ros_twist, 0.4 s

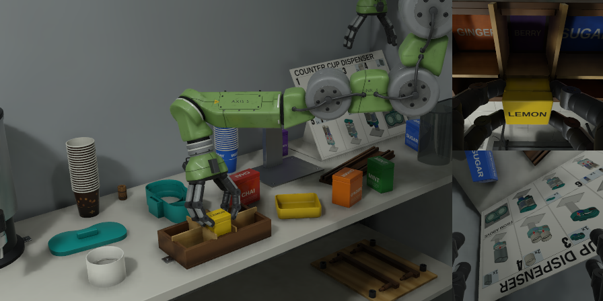R 654 -265 323, 0 0 -100, 46 89 0, 126, tips 18 -74 147, 18 74 147, -18 74 147, -18 -74 147. L 350 550 80, -34 0 -94, -1 -100 1, 42, tips 19 29 146, 18 -29 146, -18 -29 146, -18 29 146. Base. Camera -715 1246 718, 77 -53 -35, -58 -82 -4

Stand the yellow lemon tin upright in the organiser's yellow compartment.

right_twist: {linear: {x: 0.001, y: 0.001, z: 0.000}, angular: {x: 0.00, y: 0.00, z: 0.00}}
right_gripper: {position: 0.126}
right_thumb: {thumb_x: 0.000, thumb_y: 0.000, thumb_z: 0.000}
right_index: {index_x: 0.000, index_y: 0.000, index_z: 0.000}
right_middle: {middle_x: 0.000, middle_y: 0.000, middle_z: 0.000}
right_ring: {ring_x: 0.000, ring_y: 0.000, ring_z: 0.000}
left_twist: {linear: {x: 0.005, y: -0.005, z: 0.059}, angular: {x: 0.00, y: 0.00, z: 0.00}}
left_gripper: {position: 0.049}
left_thumb: {thumb_x: 0.000, thumb_y: 0.023, thumb_z: 0.003}
left_index: {index_x: 0.000, index_y: -0.025, index_z: 0.003}
left_middle: {middle_x: 0.000, middle_y: -0.025, middle_z: 0.003}
left_ring: {ring_x: 0.000, ring_y: 0.025, ring_z: 0.004}
cmd_vel: {linear: {x: 0.000, y: 0.000}, angular: {z: 0.000}}
